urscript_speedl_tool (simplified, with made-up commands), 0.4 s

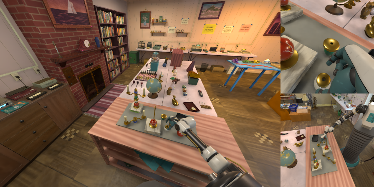R 237 701 507, -40 91 2, 6 0 100, 38, tips 14 10 125, 15 84 126, 6 43 74, -10 41 63, -22 39 58. Base. Camera 1556, 0 58 81, 100 0 0

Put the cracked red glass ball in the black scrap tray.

speedl(in_tool([0.161, 0.041, 0.026, 0.08, 0.00, -0.17]), a=5)
rq_move(121)
set_thumb([0.000, -0.004, 0.000])
set_index([0.000, 0.004, 0.000])
set_middle([0.000, 0.000, 0.000])
set_ring([0.000, 0.000, 0.005])
set_little([-0.001, 0.000, 0.004])
set_base([0.000, 0.000, 0.000])
